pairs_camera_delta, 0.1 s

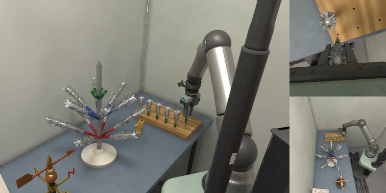R 232 96 1357, -9 89 45, 76 -24 61, 30. Base. Camera 787, 8 -89 -45

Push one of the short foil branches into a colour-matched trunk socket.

position x=-12 y=-39 z=-29 rotation rx=-0.1 ry=+0.1 rz=+0.0 grip=-3
